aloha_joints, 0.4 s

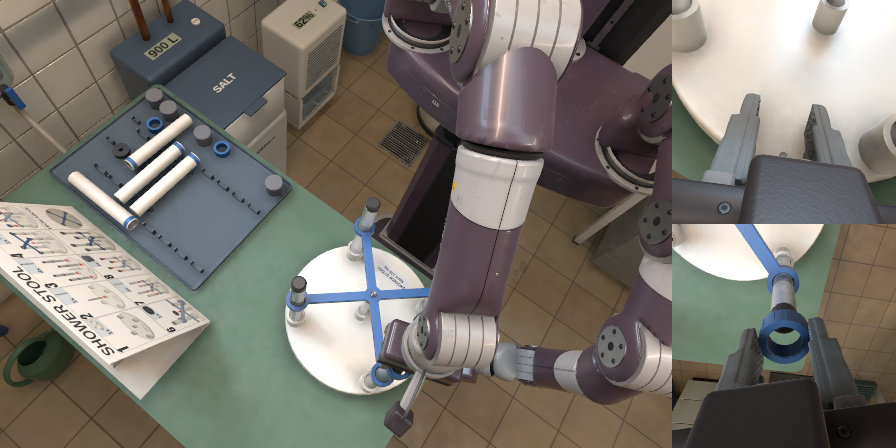R joints -34 57 3 75 0 45 -165, 479 94 315, 0 0 -100, -33 94 0, 37. L joints 27 101 16 74 -89 -57 -13, 363 132 46, 30 -79 -53, -93 -36 0, 36. Torso joints 980. Base. Camera 648 16 968, -39 -18 -90, -60 79 10
[0.468, 1.769, 0.281, 1.288, -1.545, -1.002, -0.233, 0.39, -0.594, 1.001, 0.055, 1.304, -0.002, 0.780, -2.886, 0.39, 0.980, 0.000, 0.000, 0.000]

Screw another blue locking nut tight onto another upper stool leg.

[0.460, 1.775, 0.279, 1.282, -1.537, -0.989, -0.228, 0.39, -0.593, 1.021, 0.059, 1.291, -0.001, 0.770, -2.891, 0.00, 0.979, 0.000, 0.000, 0.000]
